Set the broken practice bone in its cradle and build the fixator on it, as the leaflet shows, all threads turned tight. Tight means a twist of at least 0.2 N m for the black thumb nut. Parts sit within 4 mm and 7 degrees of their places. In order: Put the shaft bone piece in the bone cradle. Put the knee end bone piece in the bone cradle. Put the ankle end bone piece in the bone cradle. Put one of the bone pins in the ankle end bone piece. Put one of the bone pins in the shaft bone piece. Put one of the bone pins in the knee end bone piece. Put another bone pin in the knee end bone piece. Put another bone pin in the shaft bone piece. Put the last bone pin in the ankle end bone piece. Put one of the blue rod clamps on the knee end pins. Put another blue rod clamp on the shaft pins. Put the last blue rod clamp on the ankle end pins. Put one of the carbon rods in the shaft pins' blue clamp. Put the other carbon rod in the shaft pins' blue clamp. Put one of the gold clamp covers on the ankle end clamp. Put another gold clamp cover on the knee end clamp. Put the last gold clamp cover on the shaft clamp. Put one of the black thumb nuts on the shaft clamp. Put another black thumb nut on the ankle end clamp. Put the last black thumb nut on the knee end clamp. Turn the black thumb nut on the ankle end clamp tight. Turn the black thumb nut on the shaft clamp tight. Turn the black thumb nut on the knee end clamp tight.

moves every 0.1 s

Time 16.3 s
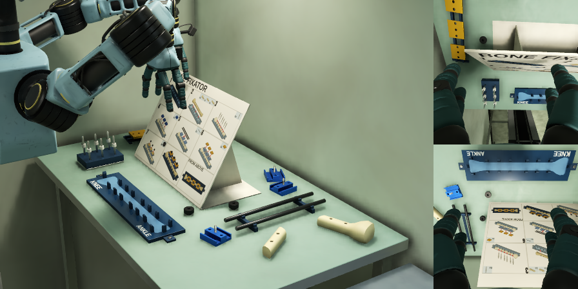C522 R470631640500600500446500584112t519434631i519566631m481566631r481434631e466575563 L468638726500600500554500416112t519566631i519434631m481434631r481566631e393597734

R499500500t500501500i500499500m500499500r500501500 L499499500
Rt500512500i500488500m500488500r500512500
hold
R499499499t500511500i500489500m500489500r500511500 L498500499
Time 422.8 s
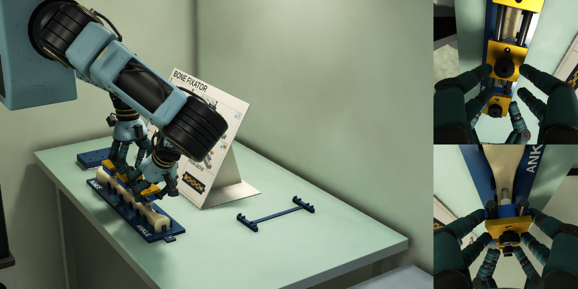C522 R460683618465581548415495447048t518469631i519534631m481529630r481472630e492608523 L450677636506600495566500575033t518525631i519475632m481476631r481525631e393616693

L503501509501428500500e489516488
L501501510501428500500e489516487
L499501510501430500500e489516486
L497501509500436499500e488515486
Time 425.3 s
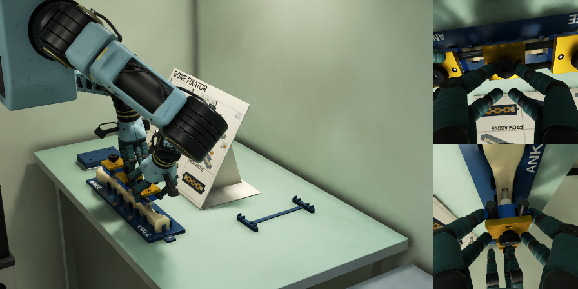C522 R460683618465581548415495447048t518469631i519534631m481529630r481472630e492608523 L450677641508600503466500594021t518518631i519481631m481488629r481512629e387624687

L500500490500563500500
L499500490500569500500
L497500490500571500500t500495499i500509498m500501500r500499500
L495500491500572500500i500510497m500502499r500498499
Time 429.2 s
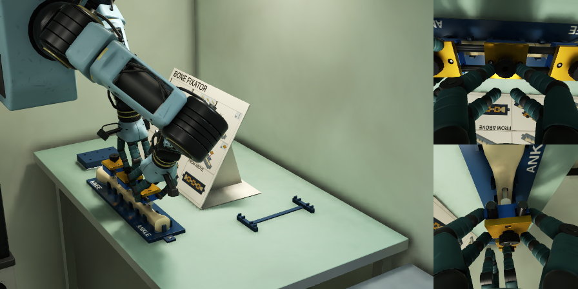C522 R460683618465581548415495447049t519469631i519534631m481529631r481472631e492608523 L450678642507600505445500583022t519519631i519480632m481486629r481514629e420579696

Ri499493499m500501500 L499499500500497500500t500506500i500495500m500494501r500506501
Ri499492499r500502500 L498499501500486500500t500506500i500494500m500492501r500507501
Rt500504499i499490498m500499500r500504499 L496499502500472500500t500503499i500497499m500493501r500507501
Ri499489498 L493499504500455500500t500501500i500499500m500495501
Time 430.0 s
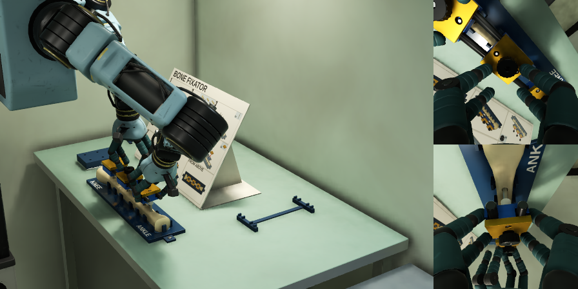C522 R460683618465581548415495447048t519469631i519533631m481529630r481472630e492608523 L447677644501600508401499515033t519525631i519475631m481476631r481524631e415586699

Ri499489498m500499500 L489499498501429500500
L490500496500429500500
Ri499490498 L490500494500429500500
L491500493500430500500
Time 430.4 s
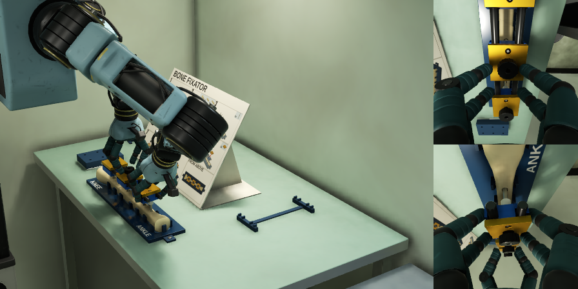C522 R460683618465581548415495447048t519469631i519533631m481529630r481472630e492608523 L444677643494600506422499438033t519525631i519475631m481476631r481524631e411592700

L493500491500430500500
Ri500491499 L495500490501430500500
L497500489501429500500
L499500490501429500500
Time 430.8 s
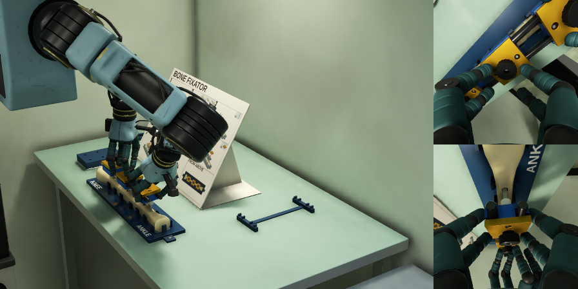C522 R460683618465581548415495447048t519469631i519533631m481529630r481472630e492608523 L442677639491600500491499400033t519525631i519475631m481476631r481524631e406599700

Rr500503500 L501500490500429499500e488515498
L503500490500430499500
L505499491500430499500
L507499493500430500500
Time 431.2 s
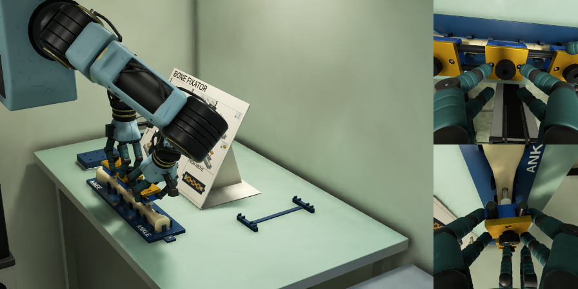C522 R460683618465581548415495447048t519469631i519533631m481529630r481472631e492608523 L443677636494600494567500426033t519525631i519475631m481476631r481524631e402604699

L508499494500430500500
L509500496500429500500
Rt500503500i500492499m500500501 L509500498500429500500
Rr500502499 L509500501500429500500
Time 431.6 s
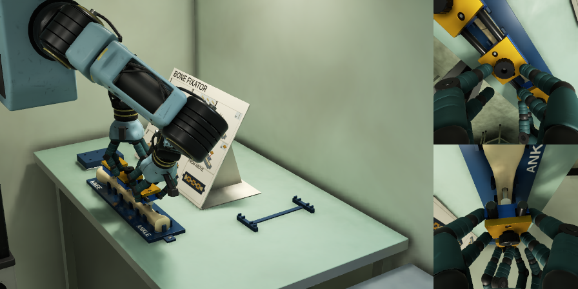C522 R460683618465581548415495447048t519469631i519533631m481529630r481472631e492608523 L446677635500600492600500498033t519525631i519475631m481476631r481524631e398610697

L509500503500430500500
L508500505500430500500
Rt500502500m500501500 L507500506500430500500
Ri500493499r500501500 L505500507501429500500e489515490
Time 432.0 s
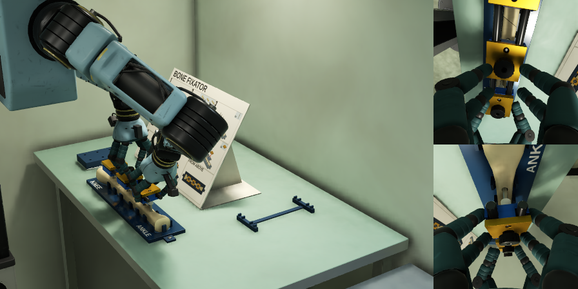C522 R460683618465581548415495447049t519469631i519533631m481529631r481472630e492608523 L450677636506600494570500571033t519525631i519475631m481476631r481524631e393616694

L503500509501429500500e490514489
Ri500492499 L502501509501429499500
Rt500503499i500491498r500503499 L500501510500432499500
L498501509500439499500
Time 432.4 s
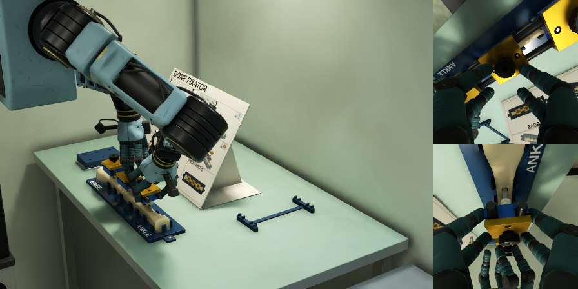C522 R460683618465581548415495447049t519468631i519533631m481529631r481472630e492608523 L451677639508600501497500600033t519525631i519475631m481476631r481524631e390621690

L497501507500449500500
Rt500504500i500490499m500499500r500503500 L497501504500467500500
Rt500505499i500488498m500498500r500505499
Rt500506499i500487498m500497500r500506499 L499500501
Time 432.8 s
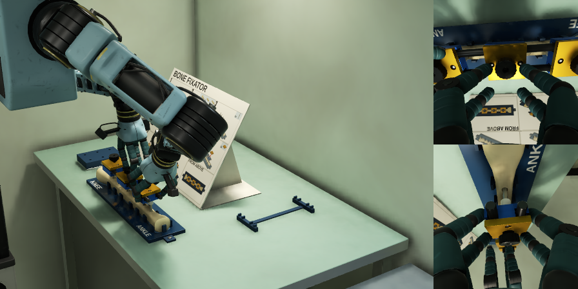C522 R460683618465581548415495447048t519469631i519533631m481528631r481472630e492608523 L450678641507600504452500588033t519525631i519475631m481476631r481524631e387624687

Ri500489498
Rt500504499m500499500r500505499
Rt500503500i500491499r500503500 Lt500498500i500502500m500501500r500499500
Rm501500500 Lt500494500i500506500m500505500r500495500
L499500499
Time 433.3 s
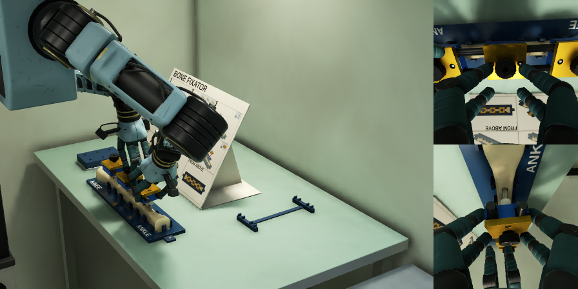C522 R460683618465581548415495447048t519469631i519533631m481528631r481472630e492608523 L450678641507600504452500588030t519523631i519477631m481477631r481523631e386624687

Lt500494500i500506500m500505500r500495500
Lt500498499i500503499m500502499r500498499
L499500498500508500500t500491497i500514495m500512496r500488496
L500500496500520500500t500485494i500523490m500521491r500479491
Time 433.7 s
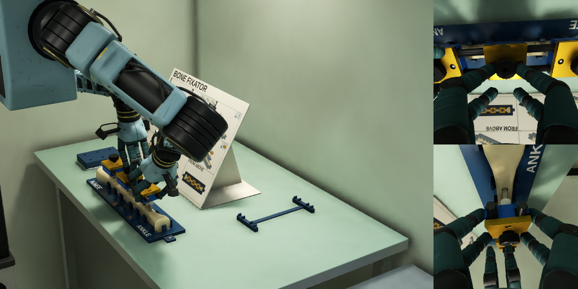C522 R460683618465581548415495447048t519469631i519533631m481529631r481472630e492608523 L450678641507600504453500589022t519519631i519481631m481483630r481518630e387624687

Ri500492499m500501500r500502499 L500499494500537500500t500485494i500523490m500520492r500480492
Rt500503500 L501499492500552500500t500485494
Ri500493499r500501500 L499499490500563500500t500488496i500519493m500505499r500496499
Ri500492499 L498499490500568500500t500490497i500517494m500502500r500498500e515482515
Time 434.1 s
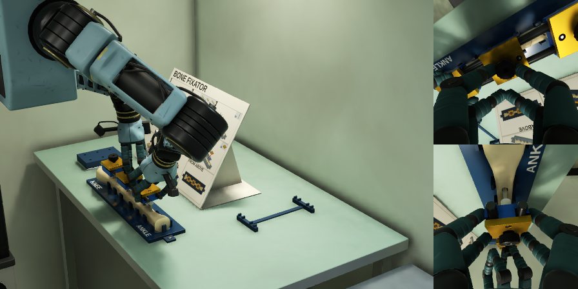C522 R460683618465581548415495447048t519469631i519533631m481529630r481472630e492608523 L451678639508600500503500600020t519517630i519482631m481494626r481506626e390621690

L495499490500570500500t500491497i500515495m500501500r500500501e515481515
L494499491500571500500t500493498i500513496m500499501r500501501
L492499493500571500500t500494498i500511496m500497501r500503501
L491499494500571500500t499495499i500509497m500495501r500504501
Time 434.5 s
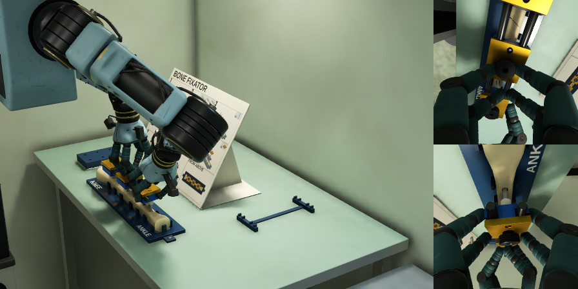C522 R460683618465581548415495447049t519469631i519533631m481529630r481472630e492608523 L449678635506600494575499566020t519518631i519481631m481493628r481508628e394615694

L490500496500570500500t499496500i500507498m500494502r500505502
L489500498500570500500t500497500r500505502
Ri500493499 L489500500500570500500t500496499r500503501
L489499502500571500500i500506499m500498501r500503501
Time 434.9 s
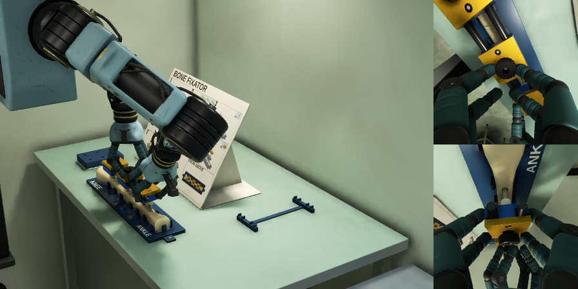C522 R460683618466581548415495448049t519469631i519533631m481529630r481472630e492608523 L446678634500600492600499491021t519518631i519481631m481487629r481513630e398609697

Rt500502499 L490500504500571500500t500497499i500505499m500497501r500503501
L491500506500571501500i500504499r500503501
L492500508500571501500t500498499m500497500e515480505
Rt500504499i500490498m500500501r500504499 L494500509500570501500m500498500r500502500e515480504
